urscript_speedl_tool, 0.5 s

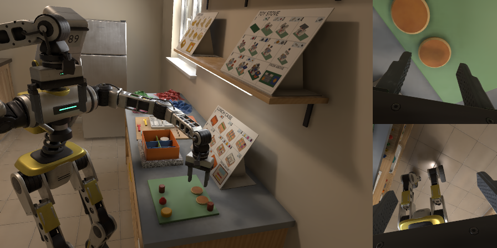R -310 244 638, 0 100 0, -57 0 -82, 110. L 94 633 931, 0 100 0, -90 0 43, 63. Base. Camera 697, 3 37 93, 100 -7 0

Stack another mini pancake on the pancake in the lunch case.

speedl(in_tool([0.000, 0.000, 0.000, 0.00, 0.00, 0.00]), a=5) # right
rq_move(0) # right
speedl(in_tool([-0.001, -0.001, 0.070, 0.00, 0.00, 0.10]), a=5) # left
rq_move(108) # left
set_base([0.000, 0.000, 0.000])
